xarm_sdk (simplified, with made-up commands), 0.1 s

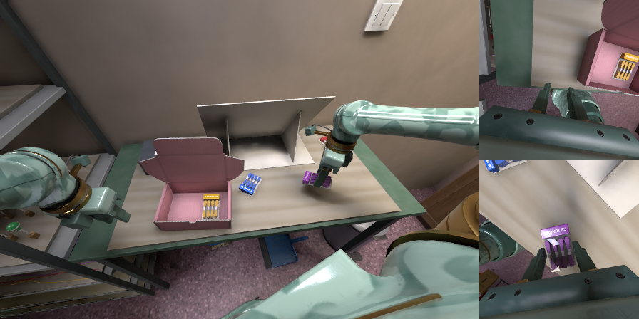R 336 -417 92, -5 13 -99, 56 -81 -14, 51. L 454 149 125, 9 -14 -99, -43 -90 9, 32. Base. Head -27 47. Camera 149 -36 542, 61 -31 -73, -45 -89 0
right.set_servo_cartesian([336.2, -416.5, 91.6, -172.2, -2.2, 34.5])
right.set_gripper_position(393)
left.set_servo_cartesian([454.3, 148.9, 125.3, 175.0, -8.0, -24.9])
left.set_gripper_position(248)
base.move(0.0, 0.0, 0.0)
head.move(-26.8, 47.3)

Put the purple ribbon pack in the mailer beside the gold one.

right.set_servo_cartesian([338.3, -359.5, 102.1, -170.9, 2.6, 32.0])
right.set_gripper_position(389)
left.set_servo_cartesian([454.4, 149.1, 125.2, 174.9, -8.0, -24.9])
base.move(0.1, 0.0, 0.0)
head.move(-26.7, 47.2)
